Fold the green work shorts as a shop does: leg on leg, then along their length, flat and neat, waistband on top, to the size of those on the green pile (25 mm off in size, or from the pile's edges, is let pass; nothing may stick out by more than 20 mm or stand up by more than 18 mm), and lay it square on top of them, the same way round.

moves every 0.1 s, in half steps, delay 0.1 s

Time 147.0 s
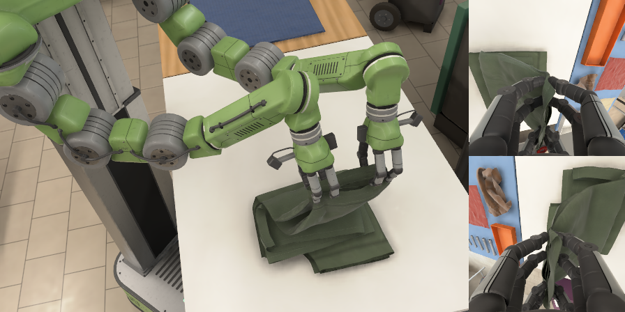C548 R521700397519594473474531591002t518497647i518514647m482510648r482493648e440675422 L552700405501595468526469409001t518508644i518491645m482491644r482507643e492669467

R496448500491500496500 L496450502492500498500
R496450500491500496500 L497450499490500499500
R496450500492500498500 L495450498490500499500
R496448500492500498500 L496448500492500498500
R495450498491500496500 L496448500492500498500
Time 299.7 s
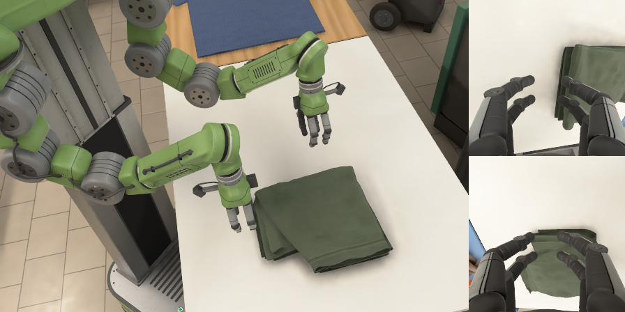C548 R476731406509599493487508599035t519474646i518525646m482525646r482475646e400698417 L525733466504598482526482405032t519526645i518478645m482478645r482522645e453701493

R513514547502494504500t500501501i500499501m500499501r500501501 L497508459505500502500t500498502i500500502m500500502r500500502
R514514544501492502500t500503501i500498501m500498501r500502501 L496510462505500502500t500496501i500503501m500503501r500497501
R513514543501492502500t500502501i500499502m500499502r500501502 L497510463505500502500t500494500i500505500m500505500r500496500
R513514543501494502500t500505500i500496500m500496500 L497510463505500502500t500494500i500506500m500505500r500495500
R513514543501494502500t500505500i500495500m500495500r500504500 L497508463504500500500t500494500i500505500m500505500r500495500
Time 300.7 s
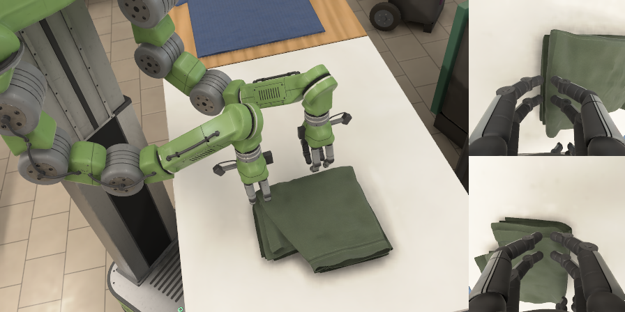C548 R484739428504600495476506597008t519487647i518512647m482512647r482487647e409699423 L524739448500600492526492404007t519511647i518488647m482488647r482513647e458701485

R505512527501496502500t500514494i500479490m500479490r500521490 L497506477504500500500t500485493i500522489m500521490r500479490
R505510522t500504500i500497500m500497500r500503500 L497506481t500495500i500504500m500504500r500497500
R503504514502498499500t500501502i500500503m500499502r500501502 L496502488i500501502r500500502
Rt500502501i500499502 L495500496500500500500m500501502r500499502
Rt500502499i500498499m500498499r500502499 L497498499i500503500m500503501r500496501
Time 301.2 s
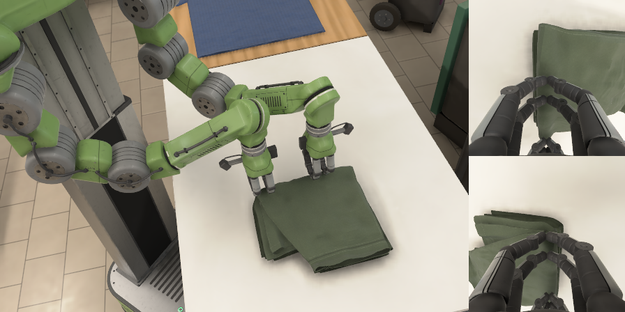C548 R486741433503600495474505596000t519493647i518507647m482507647r482493647e411699424 L524741443500600494526494404000t519506647i518493647m482493646r482508646e460701483

Rt500514493i500480490m500480490r500520490 Lt500494498i500507497m500506498r500495498
R497500499t500509496i500488494m500487494r500512494
R497508499t500504499i500495498m500495498r500505498 L496506502t500495498
R498516501i500496498m500496498r500504498 L497514504t500496498i500506498
R499520503t500503498i500496498 L497520506
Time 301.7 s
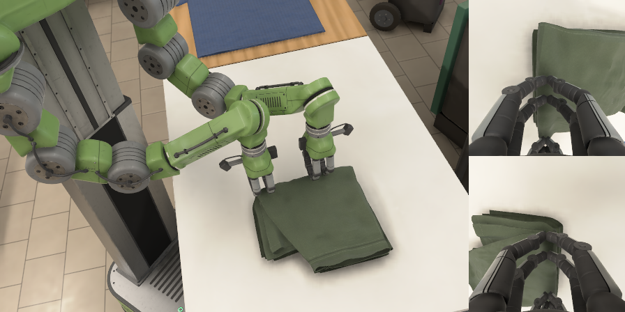C548 R486743433503600496474505596000t519494647i518506646m482506646r482493646e410699424 L524743444500600494526495404000t519506647i518494647m482495647r482507647e459702483

R501520502t500503498i500496498m500496498r500504498 L497520506r500495498
R499516503t500508496i500489495m500489495r500511495 L496518505i500506497
R498514501t500519490i500474485m500474485r500526485 L496514502t500490495i500513493m500512494r500488494
R496512502t500528482i500462472m500462472r500538473 L498510501500500500500t500479488i500528483m500526484r500473484
R496512500t500528482i500462471m500462471r500538472 L498510501t500470480i500539470m500538471r500462472
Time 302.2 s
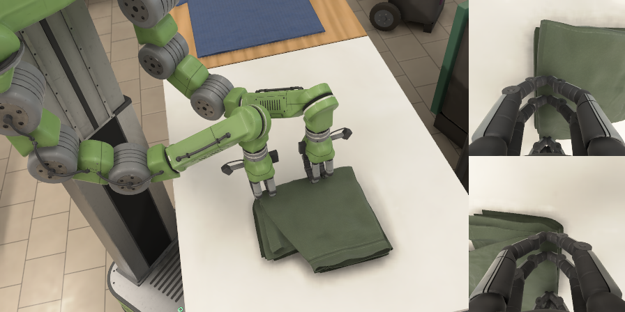C548 R487747434503600495474505596000t519495646i518505646m482504646r482495645e410701425 L524747445500600494526495404000t519505647i518494646m482496646r482506646e458704484

R496512502 L496512502t500470480i500540470m500538471r500461472
R497512499 L496512502r500462472
R496512502 L496510502
R498510501 L498510501
R498508501 L498510501
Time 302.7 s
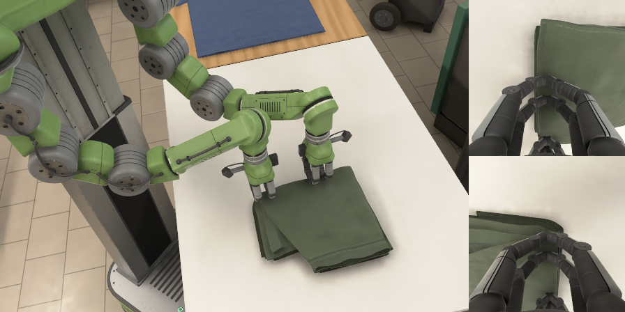C548 R487750434503600495474505596000t519496646i518505646m482504646r482495645e410702425 L524750445500600494526495404000t519504646i518495646m482496646r482505645e458705484

R497506499 L498508501
R497506499 L496506500
R498506501 L496506500
R498506501 L496506502
L498506501
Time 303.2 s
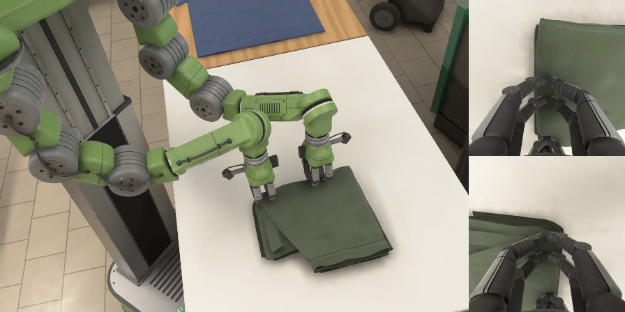C548 R487752435503600495474505596000t519496646i518505646m482504646r482495645e409703425 L524752445500600494526494404000t519504646i518495646m482496646r482505645e457705485

R497502499 L498506501
R497502499
hold
hold
hold
R497494499 L497494499
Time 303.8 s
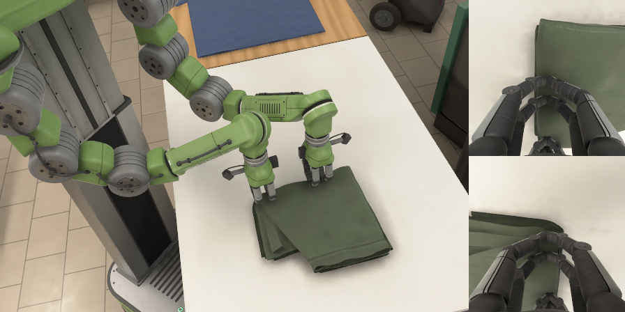C548 R486752435504600496474505596000t519496646i518505646m482504646r482495645e409703425 L524752445500600494526494404000t519504646i518495646m482496646r482505645e457706485

R497486499 L497488499
R498482501 L497484499
R498482501 L498482501
R498478501 L498478501
R501474502 L501474502
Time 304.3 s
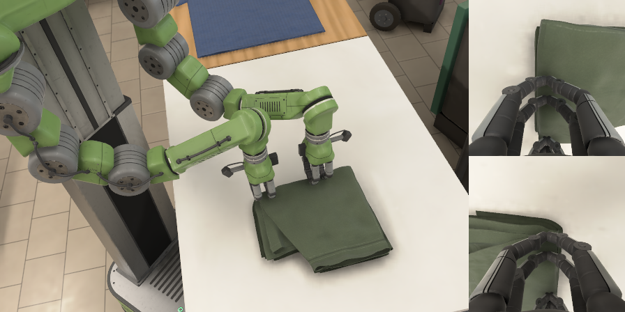C548 R487749435503600496474505596000t519496646i518505646m482504646r482495645e410702425 L524748445500600494526494404000t519504646i518494646m482496646r482505645e458704484

R503472501 L503472501
R504474500t500527482 L504472500
R515476503 L515476503
R529480508 L528480506
R535482511 L536484508t500472481
